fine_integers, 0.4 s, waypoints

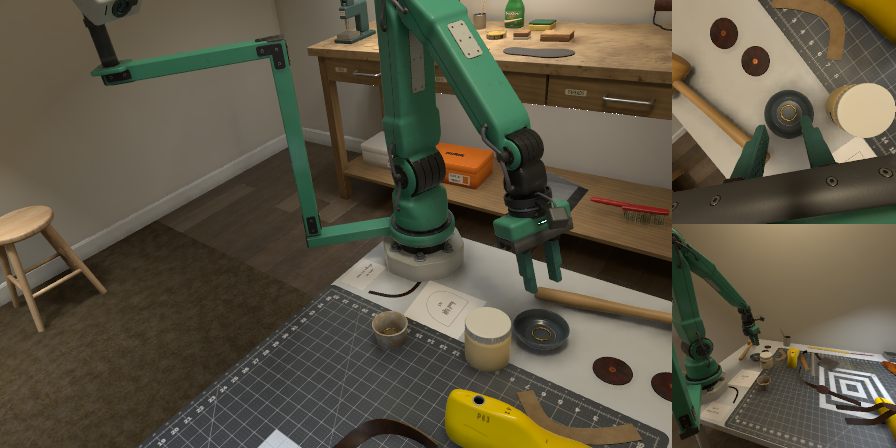R 275 142 127, 25 13 -96, 33 -94 -4, 38. Camera 904 -159 685, -85 -2 -53, 7 99 -14
27463,14236,12737,-29863,-4994,-4087,3781

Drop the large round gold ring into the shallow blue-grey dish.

27333,14146,13396,-29865,-4962,-4031,3781
